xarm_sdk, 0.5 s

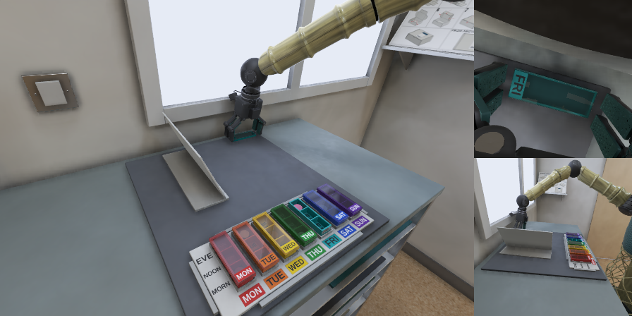R 904 -386 21, 15 -5 -99, -31 -95 0, 112. Base. Camera 447 229 398, 52 -67 -53, -77 -64 4
arm.set_servo_cartesian([903.8, -385.6, 21.4, -179.9, -9.3, -18.0])
arm.set_gripper_position(850)
base.move(0.0, 0.0, 0.0)

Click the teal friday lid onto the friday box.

arm.set_servo_cartesian([904.0, -385.5, 21.8, -179.9, -9.3, -18.0])
arm.set_gripper_position(706)
base.move(-0.1, 0.0, 0.0)
